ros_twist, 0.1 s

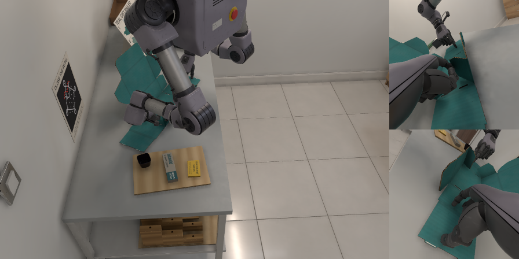R 262 -208 17, 0 -1 -100, -23 97 -1, 45, tips 16 7 124, 24 90 125, 5 43 73, -11 40 64, -27 38 58. L 164 137 46, 9 -19 -98, -40 89 -21, 0, tips 32 -78 95, 26 -108 122, 5 -40 64, -11 -37 59, -27 -36 54. Base. Camera -668 842 1110, 45 -53 -72, -77 -64 -2

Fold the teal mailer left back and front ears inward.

right_twist: {linear: {x: 0.000, y: 0.000, z: 0.000}, angular: {x: 0.00, y: 0.00, z: 0.00}}
right_gripper: {position: 0.045}
right_thumb: {thumb_x: 0.000, thumb_y: 0.000, thumb_z: 0.000}
right_index: {index_x: 0.000, index_y: 0.000, index_z: 0.000}
right_middle: {middle_x: 0.000, middle_y: 0.000, middle_z: 0.000}
right_ring: {ring_x: 0.000, ring_y: 0.000, ring_z: 0.000}
right_little: {little_x: 0.000, little_y: 0.000, little_z: 0.000}
left_twist: {linear: {x: -0.061, y: -0.058, z: -0.008}, angular: {x: 0.00, y: -0.01, z: -0.47}}
left_gripper: {position: 0.000}
left_thumb: {thumb_x: 0.000, thumb_y: 0.000, thumb_z: 0.000}
left_index: {index_x: 0.000, index_y: 0.000, index_z: 0.000}
left_middle: {middle_x: 0.000, middle_y: 0.000, middle_z: 0.000}
left_ring: {ring_x: 0.000, ring_y: 0.000, ring_z: 0.000}
left_little: {little_x: 0.000, little_y: 0.000, little_z: 0.000}
cmd_vel: {linear: {x: 0.000, y: 0.000}, angular: {z: 0.00}}
